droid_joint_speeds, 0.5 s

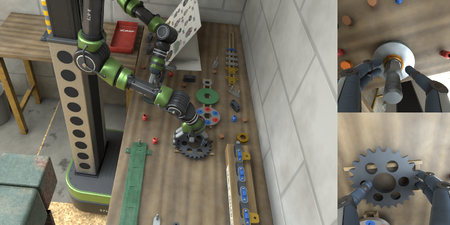R joints 10 -15 92 15 -39 157, 410 -263 841, 0 0 -100, -100 -7 0, 90, tips 0 -53 145, 12 53 147, -12 54 147. L joints -40 -23 108 39 -72 104, 228 10 898, -1 1 -100, -32 -95 0, 50, tips 0 33 145, 12 -33 146, -12 -34 146. Torso joints 808. Base. Camera 341 -1113 1894, -2 69 -72, 99 12 8

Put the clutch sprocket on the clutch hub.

[0.00, -0.02, 0.10, -0.02, -0.07, 0.03, 0.41, 0.000, -0.006, 0.002, 0.000, 0.004, 0.000, 0.000, 0.004, 0.000, 0.27, 0.72, -0.75, -0.16, -1.01, -1.37, 0.59, 0.000, 0.000, 0.002, 0.000, -0.003, 0.002, 0.000, 0.000, 0.000, 0.000, 0.000, 0.000, 0.000]
